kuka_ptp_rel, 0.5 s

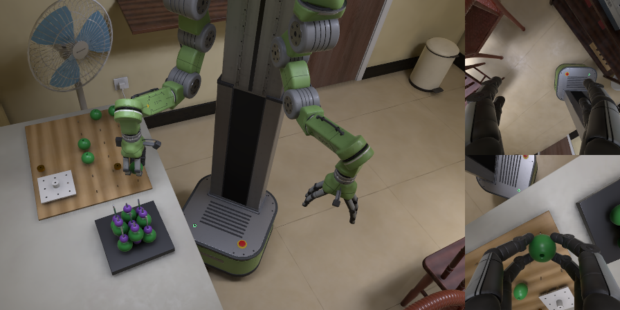R joints 7 -21 37 96 122 145 96, 397 -238 915, 0 0 -100, 94 33 0, 25, tips 19 -20 146, 18 20 146, -18 20 146, -18 -21 146. L joints 40 -38 79 71 58 -146 108, 334 411 987, 0 0 -100, 0 -100 0, 126, tips 18 74 147, 18 -74 147, -18 -74 147, -18 74 147. Torso joints 810. Base. Camera 1144 317 1993, -65 -19 -74, -37 93 8

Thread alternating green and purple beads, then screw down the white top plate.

R: PTP_REL {A1 -8.75, A2 8.28, A3 21.02, A4 -23.89, A5 -13.51, A6 15.54, A7 -23.81}
R: GRIP(9.6)
